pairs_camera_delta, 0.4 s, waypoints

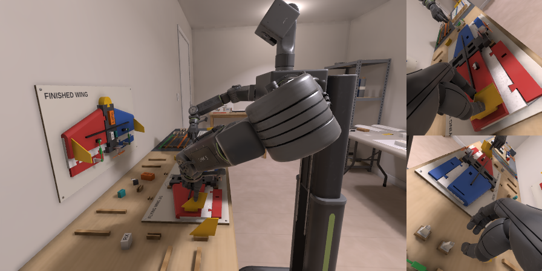R -49 41 1256, 3 97 22, -12 22 -97, 21, tips 13 22 104, 20 56 105, 5 56 105, -8 33 55, -18 33 50. L -26 201 653, -3 96 27, 7 27 -96, 0, tips 13 -30 104, 14 -43 105, 5 -37 55, -8 -35 50, -18 -34 45. Base. Camera 426, -3 -97 -23

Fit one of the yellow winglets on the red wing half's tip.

R: position x=+0 y=+0 z=+0 grip=-1 thumb thumb_x=+0 thumb_y=+0 thumb_z=+0 index index_x=+0 index_y=+0 index_z=+0 middle middle_x=+0 middle_y=+0 middle_z=+0 ring ring_x=+0 ring_y=+0 ring_z=+0 little little_x=+0 little_y=+0 little_z=+0 | L: position x=+1 y=+2 z=+0 rotation rx=-0.1 ry=+0.5 rz=-1.9 thumb thumb_x=+1 thumb_y=-7 thumb_z=-2 index index_x=+1 index_y=+5 index_z=-2 middle middle_x=+0 middle_y=+0 middle_z=+0 ring ring_x=+0 ring_y=+0 ring_z=+0 little little_x=+0 little_y=+0 little_z=+0 | base forward=+0 left=+0 turn_left=+0.0
